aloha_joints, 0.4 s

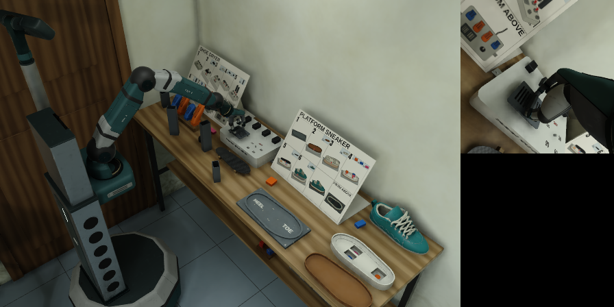R joints 11 34 96 11 -16, 685 -115 89, 2 -18 -98, 100 4 1, 20, tips 15 22 124, 15 71 125, 6 45 63. Torso joints 529. Base. Camera -359 -1395 1370, 46 60 -66, 78 -63 -2
[0.190, 0.592, 1.672, 0.198, -0.285, 0.21, 0.015, 0.022, 0.124, 0.015, 0.071, 0.125, 0.006, 0.045, 0.063, 0.529, 0.000, 0.000, 0.000]

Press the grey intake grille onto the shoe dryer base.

[0.190, 0.606, 1.677, 0.179, -0.286, 0.05, 0.018, 0.049, 0.116, 0.019, 0.045, 0.117, 0.006, 0.044, 0.063, 0.529, 0.000, 0.000, 0.000]
